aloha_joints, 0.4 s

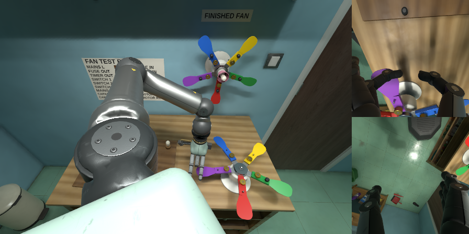R joints -37 144 47 101 -76 38 54, 521 -269 454, 0 0 -100, 0 100 0, 126, tips 0 -75 145, 23 74 147, 0 74 147, -23 74 147. L joints 85 79 -113 116 -64 -12 -4, 372 409 111, 0 -3 -100, 62 78 -2, 29, tips 0 25 129, 23 -102 129, 0 -23 130, -23 -103 129. Torso joints 869. Base. Head 64 42. Camera 91 77 782, 32 66 -67, 90 -44 0
[1.482, 1.376, -1.968, 2.027, -1.113, -0.202, -0.072, 0.23, 0.000, 0.025, 0.129, 0.023, -0.102, 0.129, 0.000, -0.023, 0.130, -0.023, -0.103, 0.129, -0.653, 2.505, 0.827, 1.770, -1.327, 0.659, 0.941, 1.00, 0.000, -0.075, 0.145, 0.023, 0.074, 0.147, 0.000, 0.074, 0.147, -0.023, 0.074, 0.147, 0.869, 0.000, 0.000, 0.000, 1.114, 0.739]

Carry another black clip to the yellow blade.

[1.353, 1.641, -2.019, 2.108, -0.963, -0.284, -0.102, 0.23, 0.000, 0.024, 0.129, 0.023, -0.102, 0.129, 0.000, -0.023, 0.130, -0.023, -0.103, 0.129, -0.657, 2.508, 0.826, 1.766, -1.326, 0.659, 0.940, 1.00, 0.000, -0.075, 0.145, 0.023, 0.074, 0.147, 0.000, 0.074, 0.147, -0.023, 0.074, 0.147, 0.869, 0.000, 0.000, 0.000, 1.113, 0.739]
